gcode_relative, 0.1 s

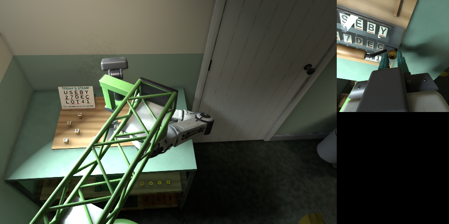R 614 188 85, 0 0 -100, 83 -56 0, 25. Base. Camera -98 -224 1266, 57 21 -79, 41 -91 6

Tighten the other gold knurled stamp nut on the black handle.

G91 G1 X2.2 Y-0.4 Z-1.0 A0.2 B0.0 C12.3 S38.8
